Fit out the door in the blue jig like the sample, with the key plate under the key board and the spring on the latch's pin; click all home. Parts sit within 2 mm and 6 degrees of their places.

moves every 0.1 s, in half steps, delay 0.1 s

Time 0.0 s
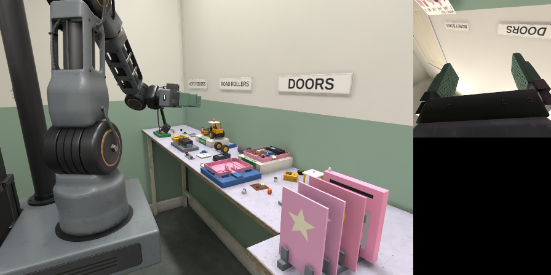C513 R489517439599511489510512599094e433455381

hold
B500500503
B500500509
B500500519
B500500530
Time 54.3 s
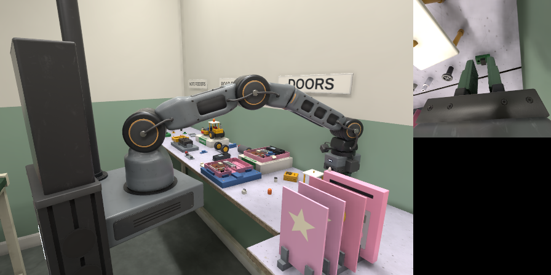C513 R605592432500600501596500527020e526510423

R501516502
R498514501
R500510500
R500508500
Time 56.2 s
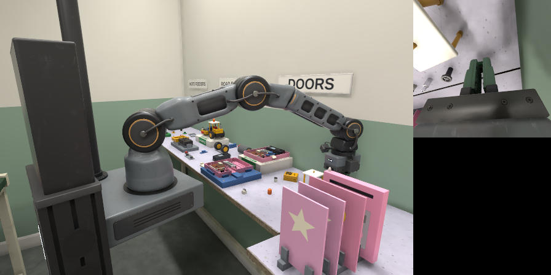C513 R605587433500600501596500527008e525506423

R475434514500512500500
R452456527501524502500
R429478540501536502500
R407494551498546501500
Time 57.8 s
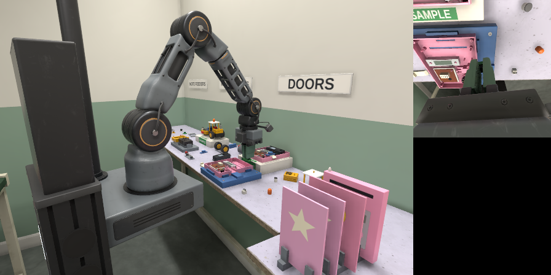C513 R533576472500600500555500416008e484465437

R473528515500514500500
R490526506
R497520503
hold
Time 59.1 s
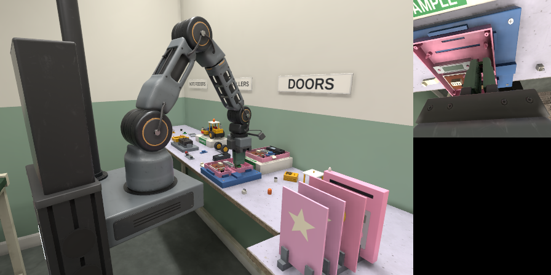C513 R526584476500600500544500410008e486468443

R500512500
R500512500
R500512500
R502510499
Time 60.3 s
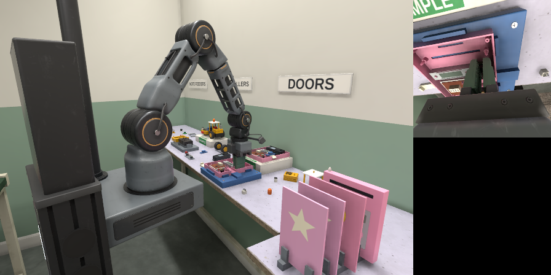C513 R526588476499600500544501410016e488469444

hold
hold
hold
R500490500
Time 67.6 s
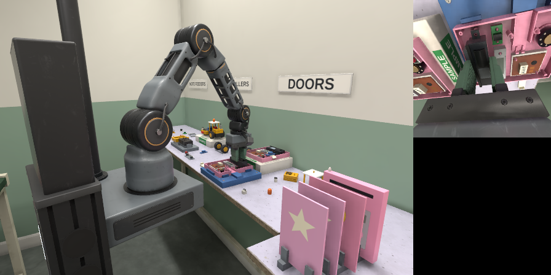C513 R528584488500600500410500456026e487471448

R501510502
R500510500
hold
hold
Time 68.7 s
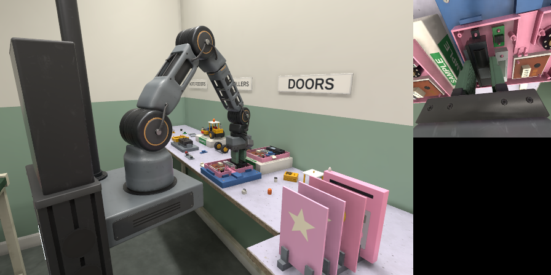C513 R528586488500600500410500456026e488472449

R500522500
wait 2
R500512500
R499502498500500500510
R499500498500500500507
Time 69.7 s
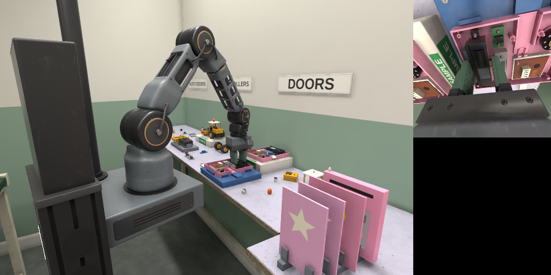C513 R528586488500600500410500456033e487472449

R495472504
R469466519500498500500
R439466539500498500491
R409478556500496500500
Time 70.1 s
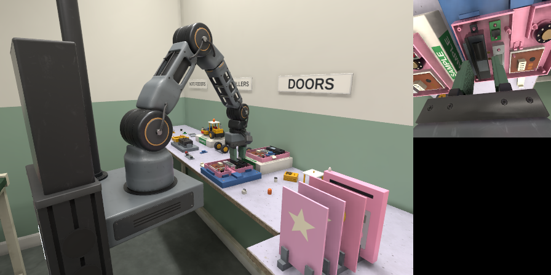C513 R524581490500600500411500455033e482468448

R394492564
R388500569500496500500
R388502569501496502500
R400508561
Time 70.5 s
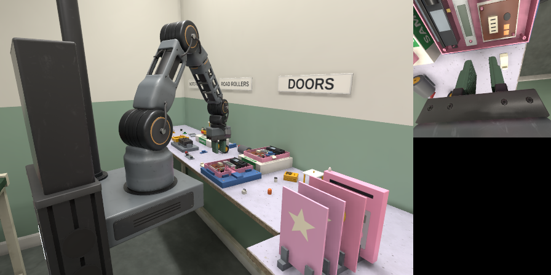C513 R502579504500600499412500453024e471467453

R419518550501498502500
R451532531
R478542514
R495538504
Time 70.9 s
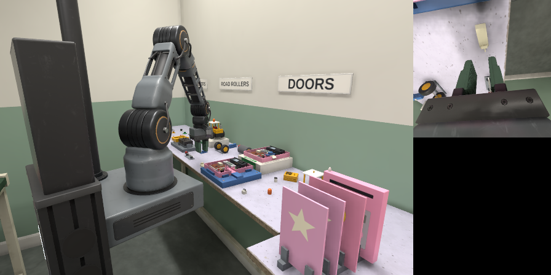C513 R487583512500600500412500452024e468470460

R500528500
R500514500
hold
hold
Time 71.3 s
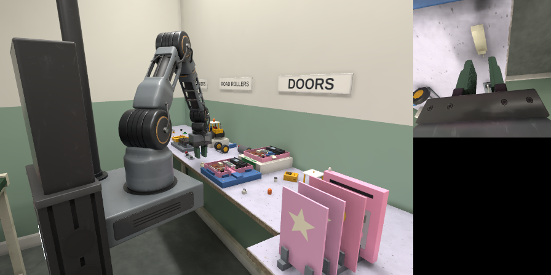C513 R487588513500600500412500452024e469472462

R500506500500498500500
R499512498
R499516498500498500500
R497520500500498500500
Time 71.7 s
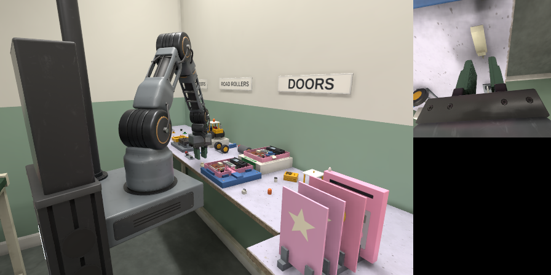C513 R487590512500600500413500451024e469473463

R497520500
R500518500
R502514499
R500510500
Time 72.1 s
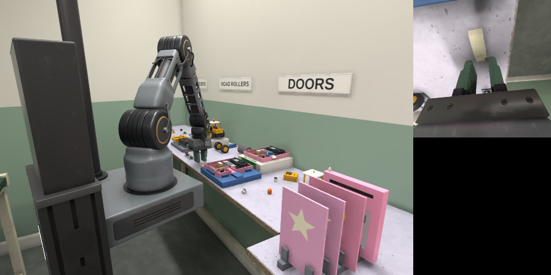C513 R487594512500600500413500450024e470475465

hold
hold
R500500500500500500483
hold
hold
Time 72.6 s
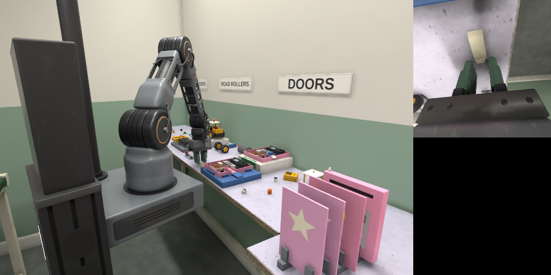C513 R486595512500600500413500450023e470475465

hold
hold
hold
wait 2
R502484499
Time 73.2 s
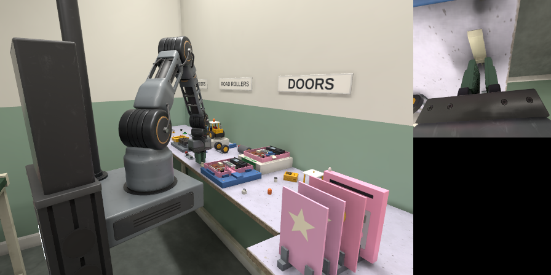C513 R486595512500600500413500450013e470475465

R502466499
R500446500
R500434497
R507432486
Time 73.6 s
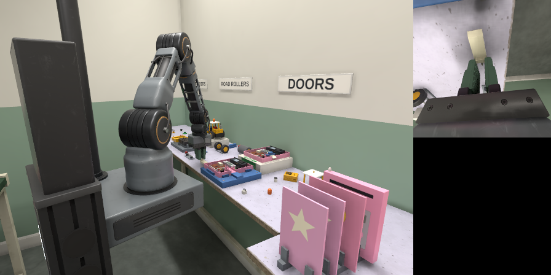C513 R487586512500600500413500450013e468470459

R517440470
R528462447
R539484422
R551496402500502500500
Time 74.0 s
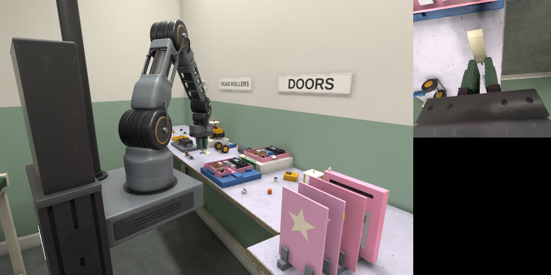C513 R491576504500600500413500450013e467464449

R557500388
R561502383499504498500
R562502382
R562500382
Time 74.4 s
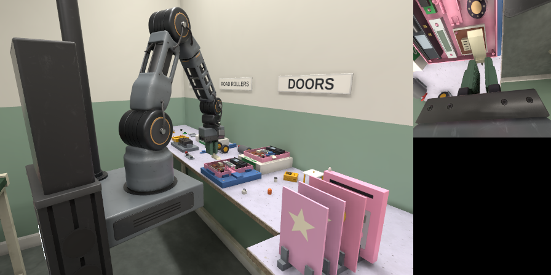C513 R503576481500600501412500452013e470460437

R561500380497502500500
R561502380
R561502383499502498500
R560500389
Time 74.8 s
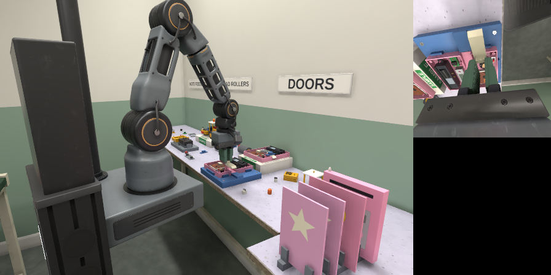C513 R515576457499600501412500453013e472458427

R555500395499502498500
R547500410
R539504425
R527518448
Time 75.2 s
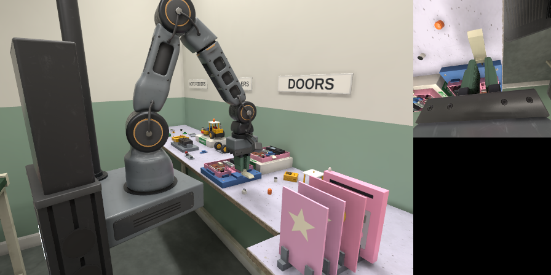C513 R526576436500600501411500454013e476458421

R518536469
R511550488
R505558496
R500558500500502500500
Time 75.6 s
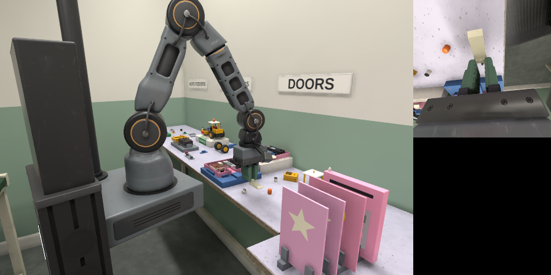C513 R529584431500600500411500454013e486462422

R500552500
R501538502
R501524502
R500514500
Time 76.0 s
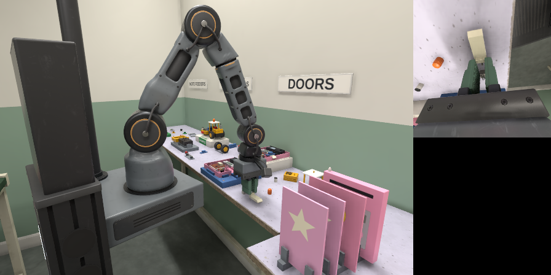C513 R529594431500600500411500455013e493467423

R500510500
hold
hold
R500502500
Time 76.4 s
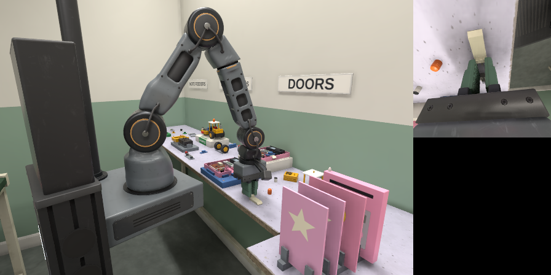C513 R529594431500600500411500455013e494467424

R498496501
R498488504
R498484510
R496486514
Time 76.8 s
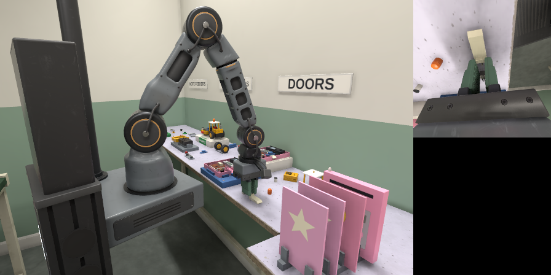C513 R528593432500600500411500455013e492466424

R495492515
R495498515
R496500517
R496500514
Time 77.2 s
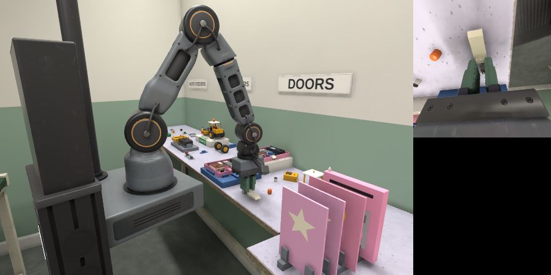C513 R527592435500600500411500455013e491465425

R496500511
R495500507
R497500505
hold
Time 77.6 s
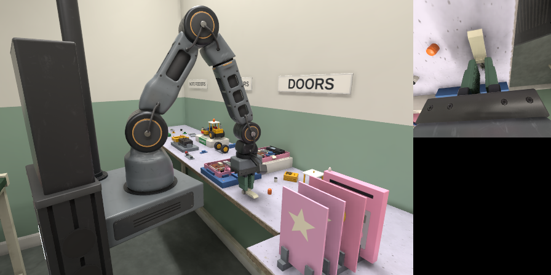C513 R527592437500600500411500455013e490465426

hold
hold
R498500504
R497500505
R495500507
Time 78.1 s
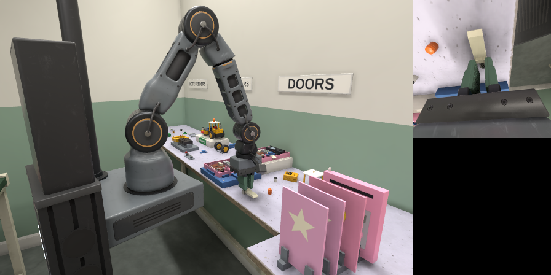C513 R526592437500600500411500455013e490465426

R496500508
R496500508
R497498505
R497484503
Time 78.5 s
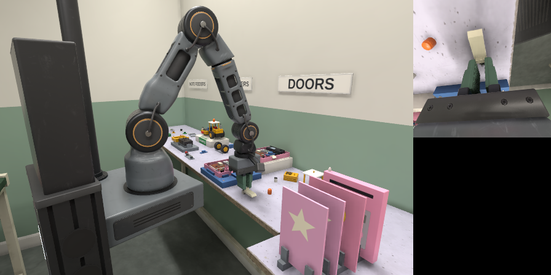C513 R526592439500600500411500455013e490465427

R498468501
R500450500
R500440506
R494440526
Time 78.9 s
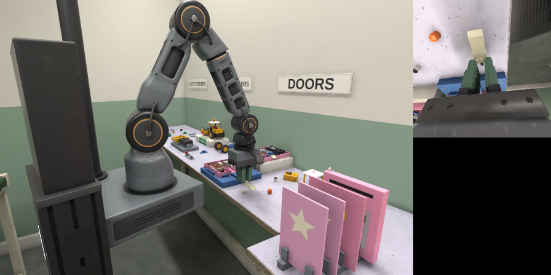C513 R525582439500600500411500455013e481461425

R486452551
R480472575
R474490590
R472500597
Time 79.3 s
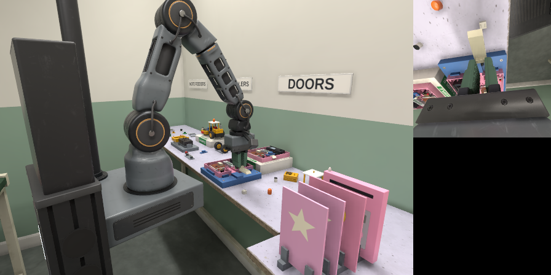C513 R521575453500600500411500455013e475459428

R474502599501502502500
R476506592
R478510582
R484520558
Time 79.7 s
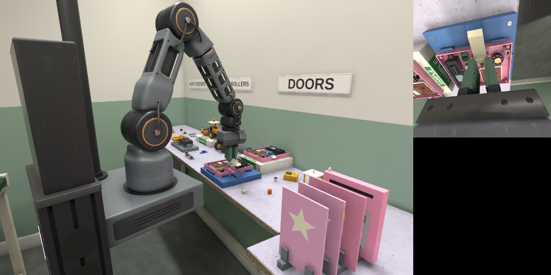C513 R517576470500600500410499456013e475460434

R491528536
R496528517
R500520506
R500510500
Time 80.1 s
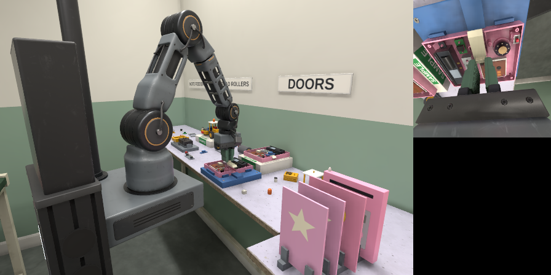C513 R515581477499600500410500456013e478464441

hold
hold
hold
R500504500
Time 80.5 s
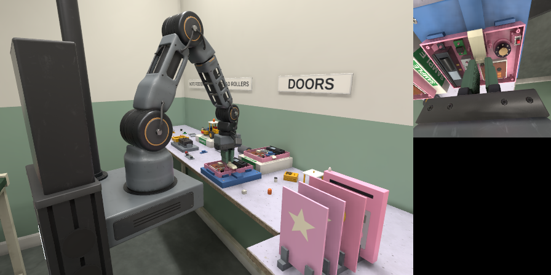C513 R515582477499600500410500456013e478464441

R500506500
R498510501
R498510501
R500512500
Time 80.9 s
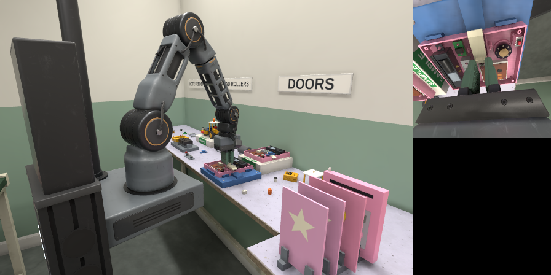C513 R515584477499600500410500456013e479465442

R500512500
R500510500
R500508500
hold
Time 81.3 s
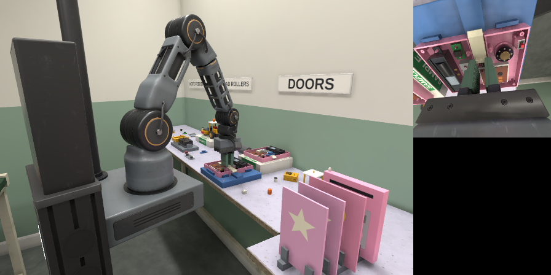C513 R515586477499600500410500456013e481465443

R498504501
R498502504
hold
R500500503
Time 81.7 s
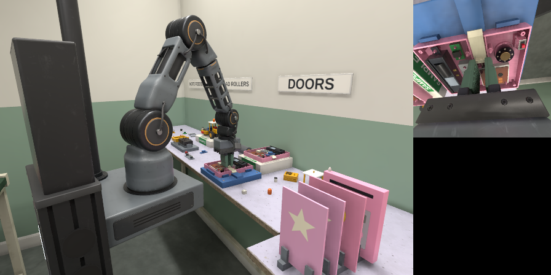C513 R515586478500600500410500456013e481466444

hold
hold
hold
R500500500500500500510
R500500500500500500505
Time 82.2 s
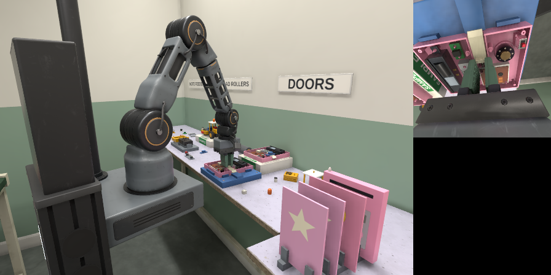C513 R514586478500600500410500456013e481466444

hold
hold
R500494500
R500480500
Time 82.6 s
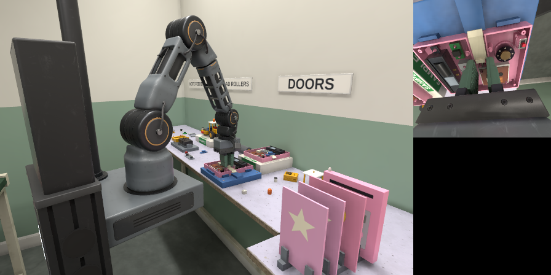C513 R514586478499600500410500456018e480466444

R496468508
R492464528
R486470554500498500512
R478484582
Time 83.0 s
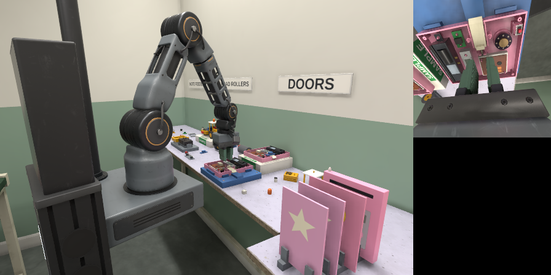C513 R513579484500600500411500455018e477464443

R470494604500496500500
R466500618
R466500624500496500500
R466500626
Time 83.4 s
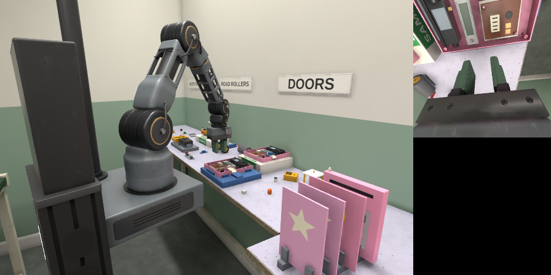C513 R506579507500600499412500453030e475469455

R467500628503496500500
R466500626503496500500
R466500626
R466500624500498500500
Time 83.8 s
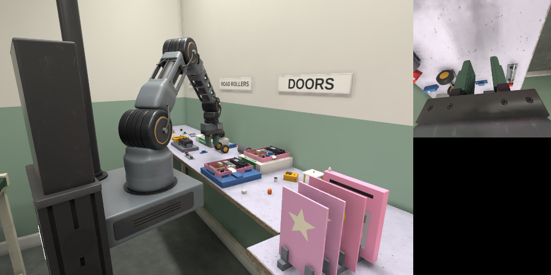C513 R499579534500600500413500451030e473480469

R469500615500496500500
R472500603
R478504585
R485516563503498500500
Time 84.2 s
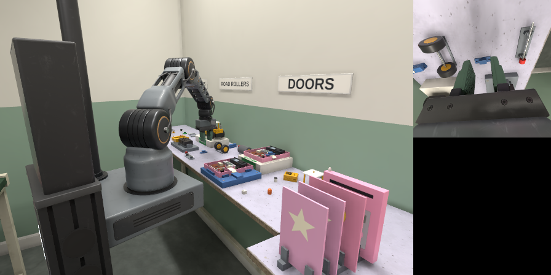C513 R493579555500600499414499449030e471495481

R491530539
R497540518
R500540506500500500500
R503532500
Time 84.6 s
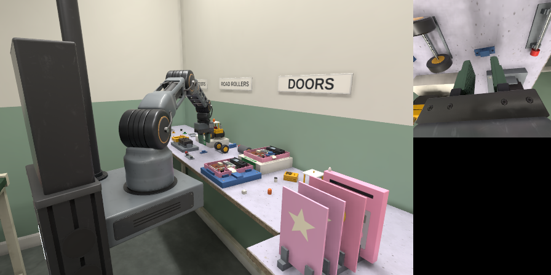C513 R491585560500600500414500449030e471502484

R503520500
R500508500
R500502500
hold
